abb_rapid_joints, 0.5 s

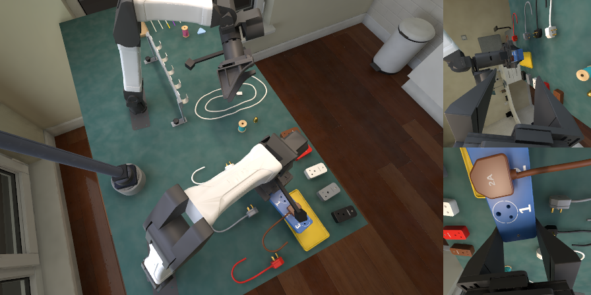R joints 24 23 85 67 91 -89, 440 -183 84, 8 2 -100, -92 -39 -8, 54. L joints 9 17 83 67 27 -2, 371 96 220, -4 -90 -44, 31 40 -86, 66. Camera 251 -291 754, 10 40 -91, 96 -27 -1
T_ROB_R: MoveAbsJ [23.8,23.3,85.1,66.9,90.8,-89.1], vmax, fine, tool0;
T_ROB_R: g_MoveTo 53.6;
T_ROB_L: MoveAbsJ [9.2,16.6,82.7,67.4,26.7,-1.9], vmax, fine, tool0;
T_ROB_L: g_MoveTo 65.8;

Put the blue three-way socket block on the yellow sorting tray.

T_ROB_R: MoveAbsJ [15.6,41.1,64.0,74.7,88.8,-89.0], vmax, fine, tool0;
T_ROB_R: g_MoveTo 43.6;
T_ROB_L: MoveAbsJ [2.8,14.7,83.1,66.4,26.5,-0.9], vmax, fine, tool0;
T_ROB_L: g_MoveTo 65.7;
